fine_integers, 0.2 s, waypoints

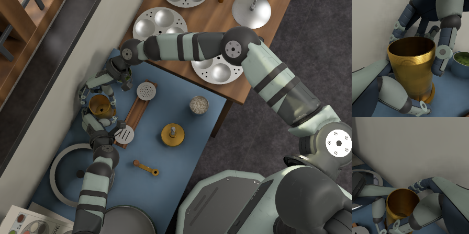R 615 -5 88, -31 52 -79, 86 51 0, 73, tips 12 -4 104, 19 82 105, 5 82 105, -9 34 55. L 608 -2 16, 13 -66 -74, -98 -20 0, 64, tips 13 0 105, 20 -76 106, 6 -77 106, -9 -36 46. Base. Camera 252 124 1272, 13 -19 -97, -80 -61 1
61526,-463,8822,-12544,-22049,-4256,7339,1232,-386,10444,1942,8199,10547,524,8227,10519,-854,3368,5545,60837,-158,1597,19914,-16235,7669,6363,1263,-34,10475,2010,-7592,10613,600,-7722,10553,-873,-3626,4638,0,0,0

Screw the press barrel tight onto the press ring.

61596,-525,8916,-10609,-22860,-3586,6445,1232,114,10444,1946,7829,10538,524,7727,10519,-854,3369,5601,60815,-164,1411,19888,-16174,7569,4828,1587,-3909,9975,1696,-5794,10572,590,-5573,10307,-870,-3582,4676,-2,-21,-4
